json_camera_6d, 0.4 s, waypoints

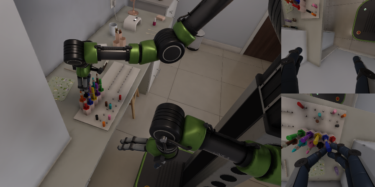R -255 -26 823, -11 74 66, -6 66 -75, 3, tips 0 -11 145, 12 13 147, -12 5 145. L -1 209 592, -54 44 72, 79 57 24, 126, tips 0 75 145, 12 -74 147, -12 -74 147. Base. Camera 785, 11 -66 -75
{"right": {"position": [-0.255, -0.026, 0.823], "rotation": [0.992, 0.125, 0.025, -0.064, 0.658, -0.750], "gripper": 0.003, "thumb": [0.000, -0.011, 0.145], "index": [0.012, 0.013, 0.147], "middle": [-0.012, 0.005, 0.145]}, "left": {"position": [-0.001, 0.209, 0.592], "rotation": [0.309, -0.693, 0.651, 0.786, 0.572, 0.236], "gripper": 0.126, "thumb": [0.000, 0.075, 0.145], "index": [0.012, -0.074, 0.147], "middle": [-0.012, -0.074, 0.147]}, "base": [0.000, 0.000, 0.000]}

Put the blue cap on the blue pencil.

{"right": {"position": [-0.258, -0.005, 0.846], "rotation": [0.992, 0.126, 0.025, -0.064, 0.658, -0.750], "gripper": 0.000, "thumb": [0.000, -0.009, 0.145], "index": [0.012, 0.009, 0.146], "middle": [-0.012, 0.004, 0.145]}, "left": {"position": [-0.001, 0.209, 0.592], "rotation": [0.309, -0.693, 0.651, 0.786, 0.571, 0.236], "gripper": 0.126, "thumb": [0.000, 0.075, 0.145], "index": [0.012, -0.074, 0.147], "middle": [-0.012, -0.074, 0.147]}, "base": [0.000, 0.000, 0.000]}
